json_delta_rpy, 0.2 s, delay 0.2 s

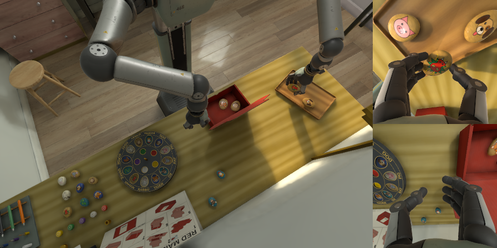R 528 -201 170, 0 0 -100, -1 100 0, 31, tips 0 -25 145, 23 24 147, 0 23 147, -23 24 147. L 575 401 63, -3 1 -100, 94 -33 -3, 53, tips 0 39 145, 23 -22 146, 0 -31 146, -23 -27 146. Base. Camera 774 -354 976, -31 13 -94, 48 88 -4

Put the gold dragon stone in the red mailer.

{"left": {"position": {"x": -2.3, "y": -6.5, "z": 7.9}, "rotation": {"roll": -0.8, "pitch": -0.6, "yaw": 6.0}, "grip": 0.30}}
